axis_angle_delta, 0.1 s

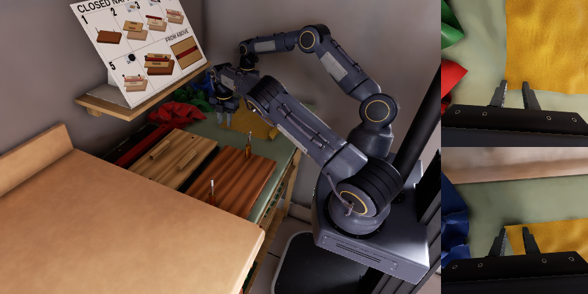R 619 -397 22, 0 0 -100, -100 0 0, 30. L 596 -127 22, -1 -10 -99, -100 0 1, 29. Base. Camera 161 797 680, 35 -71 -61, -89 -45 1

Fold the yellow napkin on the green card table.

right position: -0.1 -0.1 -0.7; rotation: -0.28 -0.89 -0.37 0.1
left position: 0.0 0.0 -0.7; rotation: -0.77 -0.64 -0.05 0.1
base: 0.0 0.0 0.0
